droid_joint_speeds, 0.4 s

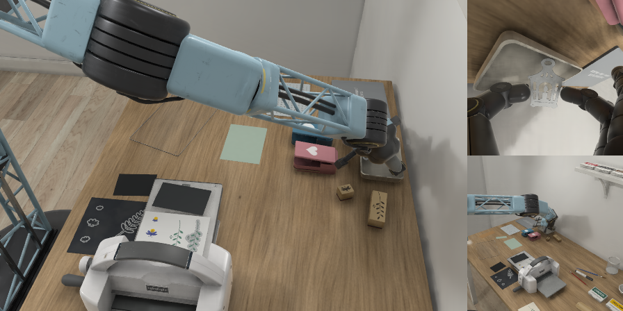R joints 22 96 54 59 -27 26 -128, 964 192 805, 31 60 -74, -61 72 32, 41, tips 0 -33 158, 30 103 172, 0 31 160, -30 103 172. Torso joints 692. Camera 735 -637 1557, -12 70 -70, 99 15 -1

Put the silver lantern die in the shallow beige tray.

[-0.01, 0.04, 0.01, -0.04, 0.00, 0.01, -0.03, 0.83, 0.000, 0.000, 0.000, 0.000, 0.000, 0.000, 0.000, 0.000, 0.000, 0.000, 0.000, 0.000, 0.000]
